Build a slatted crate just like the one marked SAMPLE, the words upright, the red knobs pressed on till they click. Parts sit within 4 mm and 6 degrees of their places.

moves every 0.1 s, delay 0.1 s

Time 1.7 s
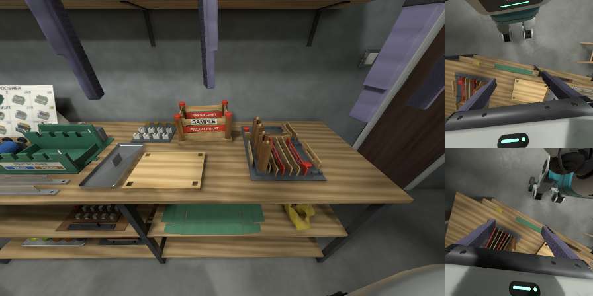C537 R565525304500600500406500466128e610483249 L479516300500600500406500466128e436476245

R500485500e502482500 L500485500e498480499
R500490500e502487500 L500490500e497485499
hold
hold
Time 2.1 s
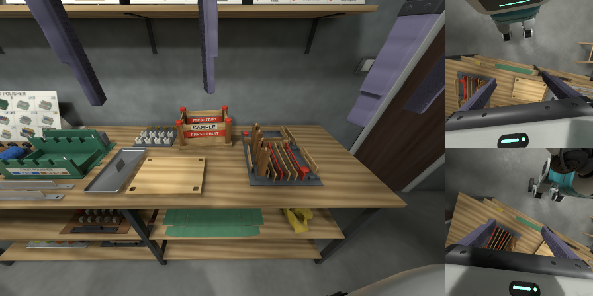C537 R565526304500600500406500466128e610483249 L479517300500600500406500466128e435476245

hold
hold
hold
B502500501
B510500503
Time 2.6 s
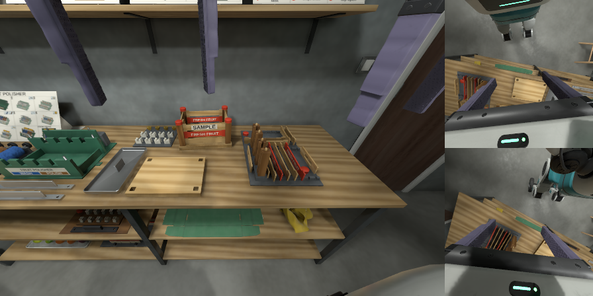C537 R565526304500600500406500466128e610483249 L479517300500600500406500466128e435476245

B523500508
B537500512
B548501516
B555501519
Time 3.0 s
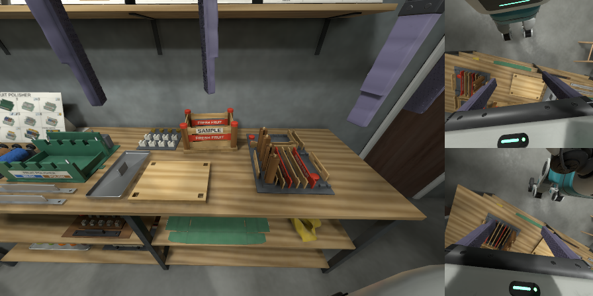C537 R565526304500600500406500466128e610483249 L479517300500600500406500466128e435476245

B558501520
B557501519
B552501517
B543501514
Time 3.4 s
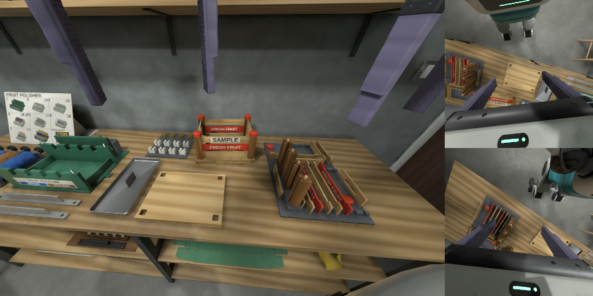C537 R565526304500600500406500466128e610483249 L479517300500600500406500466128e435476245

B531500511
B516500506
hold
hold
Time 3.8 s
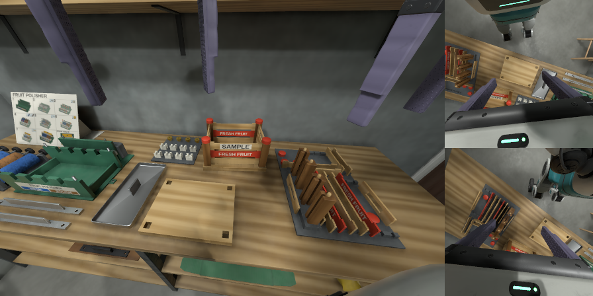C537 R565526304500600500406500466128e610483249 L479517300500600500406500466128e435476245

hold
hold
hold
hold
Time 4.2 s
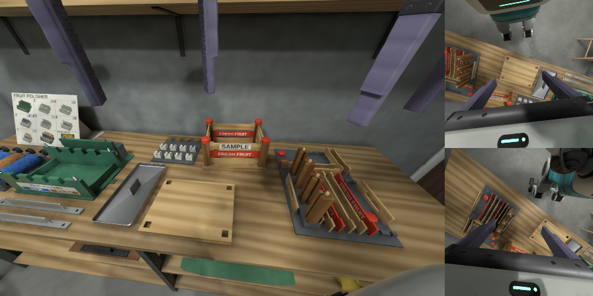C537 R565526304500600500406500466128e610483249 L479517300500600500406500466128e435476245

hold
hold
R502501501500501501500
R505501501500503502500
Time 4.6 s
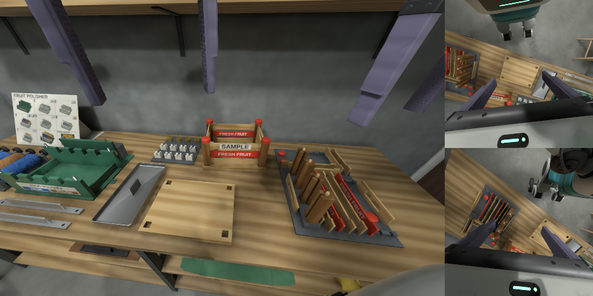C537 R565526304499600500406499467128e611484249 L479517300500600500406500466128e435476245

R509502501501504503500
R513504501501506504500
R516506502500508505500
R518508503500509507500
